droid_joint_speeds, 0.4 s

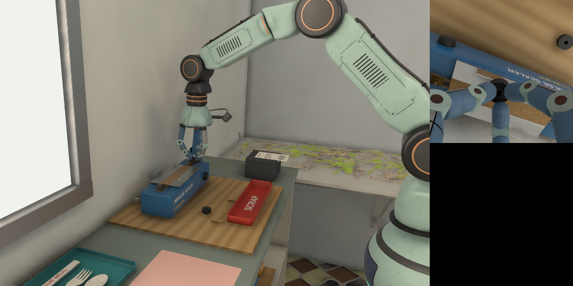R joints 8 30 81 1 60 -92, 551 -78 145, 1 -1 -100, 10 99 -1, 11, tips 0 -15 145, 11 6 145, -12 6 145. Torso joints 264. Base. Camera 171 836 456, 32 -91 -27, -94 -34 3

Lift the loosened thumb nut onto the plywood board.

[-0.06, -0.29, 0.65, -0.01, -0.37, 1.66, 1.00, 0.000, 0.000, 0.000, 0.000, 0.000, 0.000, 0.000, 0.000, 0.000, 0.000, 0.000, 0.000, 0.000]
